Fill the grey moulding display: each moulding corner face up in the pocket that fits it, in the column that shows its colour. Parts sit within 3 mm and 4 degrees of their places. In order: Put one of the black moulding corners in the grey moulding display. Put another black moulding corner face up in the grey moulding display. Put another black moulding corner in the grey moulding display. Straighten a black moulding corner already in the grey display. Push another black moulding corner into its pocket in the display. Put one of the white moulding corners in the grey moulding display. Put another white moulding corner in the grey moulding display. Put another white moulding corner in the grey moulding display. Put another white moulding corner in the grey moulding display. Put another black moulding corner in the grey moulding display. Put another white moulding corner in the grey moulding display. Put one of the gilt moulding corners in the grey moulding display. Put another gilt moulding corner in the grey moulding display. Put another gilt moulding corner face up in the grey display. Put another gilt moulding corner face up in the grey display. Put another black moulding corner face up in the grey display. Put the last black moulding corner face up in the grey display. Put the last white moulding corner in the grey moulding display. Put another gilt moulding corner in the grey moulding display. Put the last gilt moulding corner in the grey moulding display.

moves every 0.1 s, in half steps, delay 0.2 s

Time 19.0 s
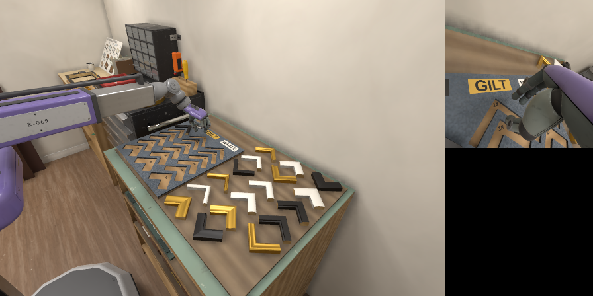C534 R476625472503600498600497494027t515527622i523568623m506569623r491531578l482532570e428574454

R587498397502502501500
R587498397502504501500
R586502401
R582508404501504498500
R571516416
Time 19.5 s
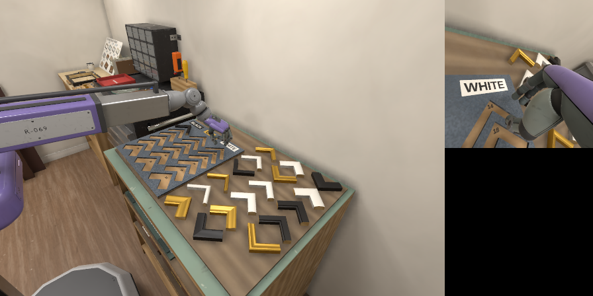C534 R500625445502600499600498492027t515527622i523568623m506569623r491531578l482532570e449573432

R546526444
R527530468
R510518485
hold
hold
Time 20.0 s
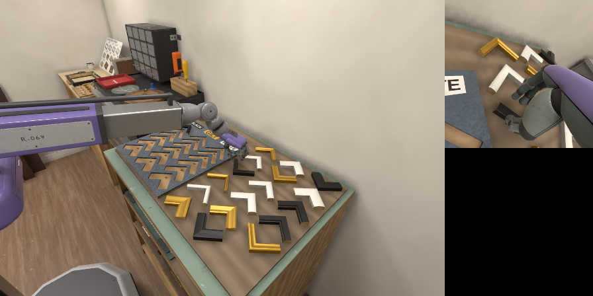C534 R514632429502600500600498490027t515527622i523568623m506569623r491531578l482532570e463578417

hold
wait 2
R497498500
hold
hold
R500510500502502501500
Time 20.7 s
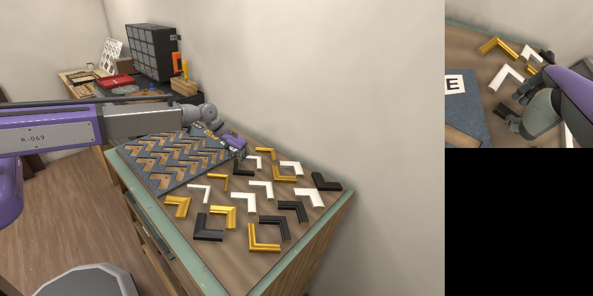C534 R514632429502600500599498490027t515527622i523568623m506569623r491531578l482532570e463579416

R500520500
R500524497
R500522497
R498516499
R498510499
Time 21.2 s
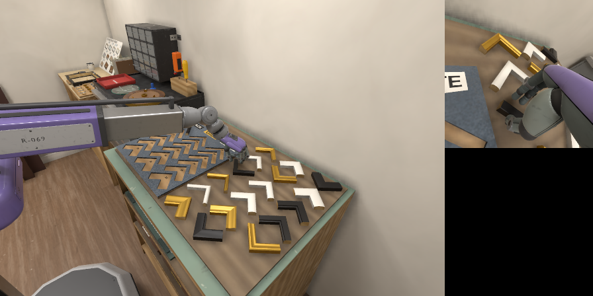C534 R514636430502600500599498489027t515527622i523568623m506569623r491531578l482532570e463582417

hold
hold
hold
Rt501509500i498494500m498493501
hold
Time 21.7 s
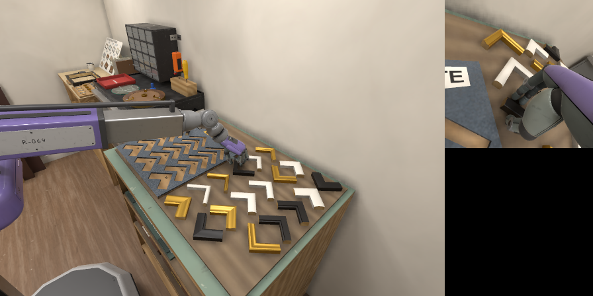C534 R514638430502600500599498489027t515527622i523568623m506569623r491531578l482532570e463585417

Ri498494500m499493500
Rt500504499i499494499m500494499
Rt500507499i499490498m500490498
Rt501510497i499490497m500490497
Rt501514495i500490497
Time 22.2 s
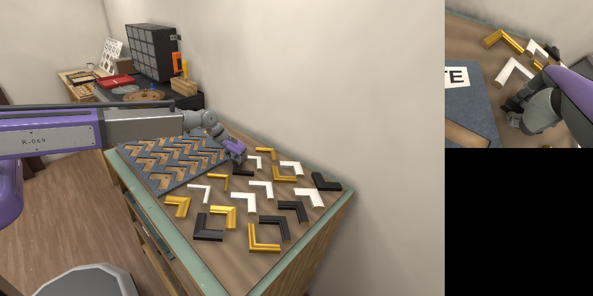C534 R514638430502600500599498489015t516532623i521562623m504562624r491531578l482532570e463585417

R498500499t501517494
Rt501520493i500494498
Rt501522492
hold
hold
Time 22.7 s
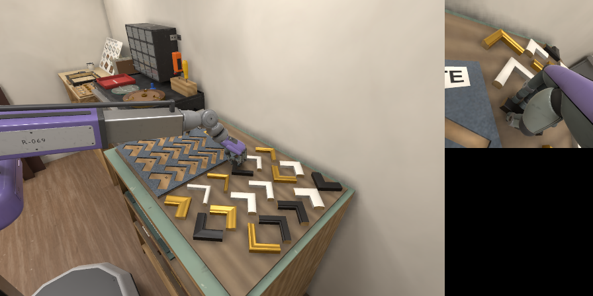C534 R514638430502600500599498489013t516532623i521561622m504560624r491531578l482532570e463585417

R500476497
R497454500500496500500
R482442512500476500500
R464442526500452500500
R454458534500438500500
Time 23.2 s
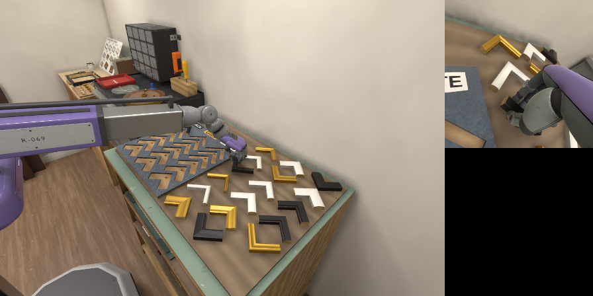C534 R514632430502600500600498493013t516534623i521562622m504561624r491531578l482532570e463581417

R449478538500430500500
R449492538500428500500
R448496539502428501500
R448498539502428501500
R446498538502428501500
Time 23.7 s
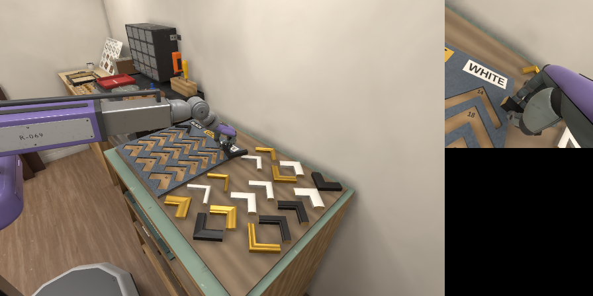C534 R501625440502600500586499550013t516534623i521562622m504561624r491531578l482532570e456573411

R449498538502428501500
R448498539502428501500
R448498539503426502500
R448498539503426502500
R448498539502426501500
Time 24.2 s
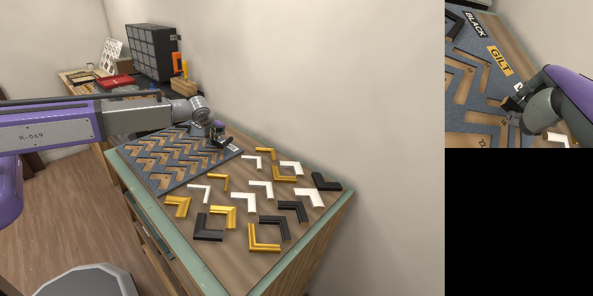C534 R487625451501600500537499593013t516534623i521562622m504561624r491531578l482532570e457573411

R447498541500426503500
R447498541500428503500
R448498539500428503500
R448498539500428503500
R447498541500428503500
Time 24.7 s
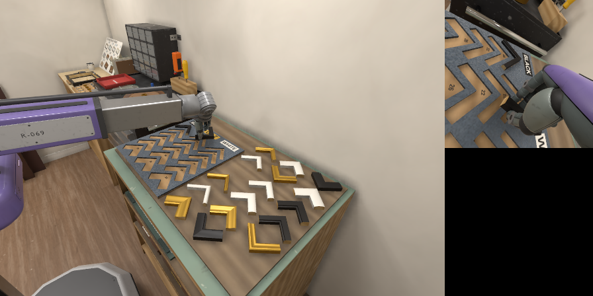C534 R473625462500600501471499596013t516534623i521562622m504561624r491531578l482532570e463573421

R447498541499426502500
R448498539499426502500
R447500541500426503500
R448500539500428503500
R449504538500432500500
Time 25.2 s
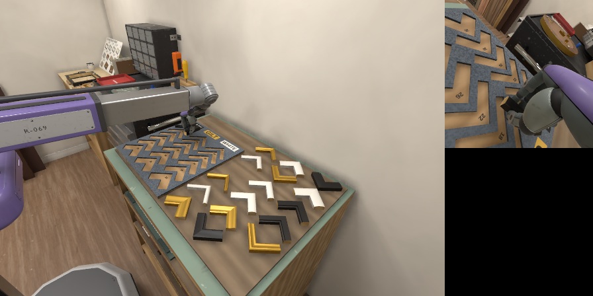C534 R459625473499600501417499556013t516534623i521562622m504561624r491531578l482532570e465573442

R454510534500438500500
R466520525499454502500
R480524515499470502500
R488516506
R496504499500496500500
